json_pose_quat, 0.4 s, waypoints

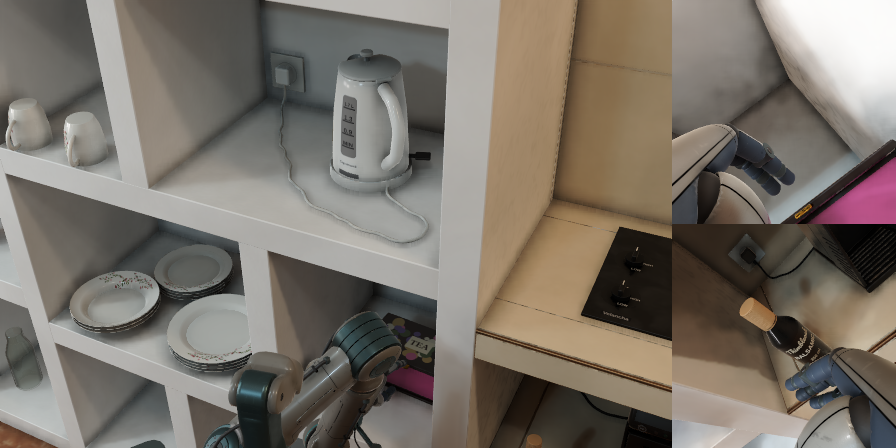R 462 7 101, -37 90 -24, 84 21 -50, 93, tips 15 -10 122, 21 103 119, 4 105 123, -13 105 119, -28 101 98. L 473 375 94, 80 40 -46, -41 -21 -89, 49, tips 15 -16 122, 24 -79 123, 6 -81 123, -9 -31 78, -19 -32 70. Camera -193 -733 1360, 36 74 -56, 89 -46 -3
{"right": {"position": [0.462, 0.007, 0.101], "rotation": [0.583, -0.599, -0.514, -0.193], "gripper": 0.093, "thumb": [0.015, -0.010, 0.122], "index": [0.021, 0.103, 0.119], "middle": [0.004, 0.105, 0.123], "ring": [-0.013, 0.105, 0.119], "little": [-0.028, 0.101, 0.098]}, "left": {"position": [0.473, 0.375, 0.094], "rotation": [0.443, -0.726, 0.447, -0.275], "gripper": 0.049, "thumb": [0.015, -0.016, 0.122], "index": [0.024, -0.079, 0.123], "middle": [0.006, -0.081, 0.123], "ring": [-0.009, -0.031, 0.078], "little": [-0.019, -0.032, 0.070]}}

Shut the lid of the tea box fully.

{"left": {"position": [0.453, 0.363, 0.088], "rotation": [0.499, -0.689, 0.424, -0.310], "gripper": 0.093, "thumb": [0.015, 0.010, 0.122], "index": [0.024, -0.104, 0.119], "middle": [0.006, -0.105, 0.123], "little": [-0.018, -0.033, 0.071]}}
